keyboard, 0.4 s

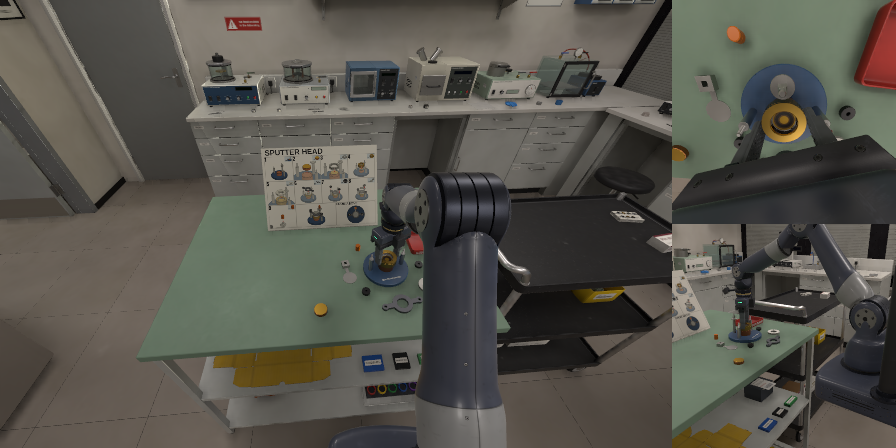R 160 609 561, 0 100 0, 88 0 47, 58. Base. Head 3 40. Camera 674, 0 65 76, 100 0 0

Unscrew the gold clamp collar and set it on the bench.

> r1 q40 x8
